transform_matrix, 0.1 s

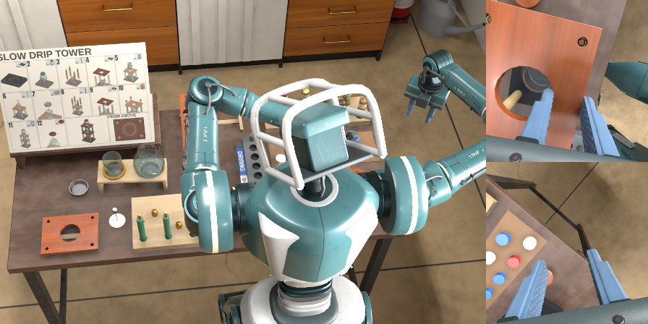R 438 -418 219, -1 0 -100, -58 -81 0, 44. L 279 -114 186, -1 -16 -99, -100 -1 1, 30. Base. Camera -739 278 1708, 58 -9 -81, -12 -99 3
right matrix: 0.815 -0.580 -0.006 0.438 -0.580 -0.815 -0.001 -0.418 -0.005 0.004 -1.000 0.219; gripper: 0.044
left matrix: 0.008 -1.000 -0.008 0.279 -0.987 -0.006 -0.160 -0.114 0.159 0.009 -0.987 0.186; gripper: 0.030
base: 0.000 0.000 0.000

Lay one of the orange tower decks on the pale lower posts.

right matrix: 0.815 -0.580 -0.006 0.438 -0.580 -0.815 0.000 -0.418 -0.004 0.004 -1.000 0.220
left matrix: 0.008 -1.000 -0.006 0.279 -0.987 -0.007 -0.159 -0.114 0.159 0.007 -0.987 0.182; gripper: 0.001
